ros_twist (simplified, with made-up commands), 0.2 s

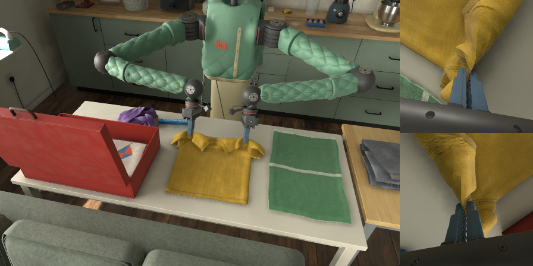R 707 -93 857, 38 0 -93, 91 -17 37, 4. L 707 166 857, 38 0 -92, -91 -17 -38, 4. Base. Camera 1752 171 1739, -76 -16 -64, -21 98 1

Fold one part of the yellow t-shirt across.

right_twist: {linear: {x: -0.070, y: -0.003, z: -0.061}, angular: {x: 0.00, y: 0.12, z: -0.01}}
right_gripper: {position: 0.000}
left_twist: {linear: {x: -0.071, y: 0.000, z: -0.060}, angular: {x: 0.01, y: 0.13, z: 0.00}}
left_gripper: {position: 0.000}
cmd_vel: {linear: {x: 0.000, y: 0.000}, angular: {z: 0.00}}
